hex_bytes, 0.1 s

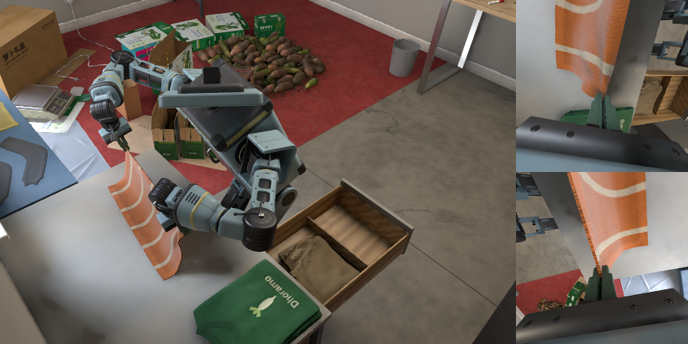R -510 1194 1436, 21 97 13, -82 25 -52, 3. L -216 1181 995, 21 97 13, 82 -25 51, 3. Base. Camera 1558, 1 68 74, 100 -2 0

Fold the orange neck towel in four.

7FE7DE82E7F68097FDFE680282482B8127D0803FFF800800800
